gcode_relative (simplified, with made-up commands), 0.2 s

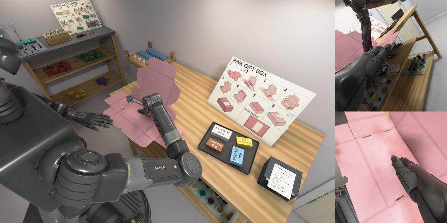R 387 -31 847, -43 9 -90, 79 52 -33, 31, tips 55 104 74, 26 143 97, 6 157 97, -17 148 93, -40 122 85. L 242 173 795, 20 -36 -91, -44 80 -41, 29, tips 56 -104 74, 26 -143 97, 4 -153 102, -18 -145 97, -40 -123 85. Base. Camera 12 -474 1530, 56 41 -72, 58 -81 0

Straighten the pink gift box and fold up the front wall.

T1 G91 G1 X0.0 Y0.0 Z0.0 A0.0 B0.0 C0.0 S16.3
T1 M100 (middle) -1.6 -2.1 1.6
T1 M100 (ring) -1.1 -0.9 0.2
T2 G91 G1 X-1.5 Y0.8 Z-1.8 A0.1 B-0.3 C0.0 S28.6
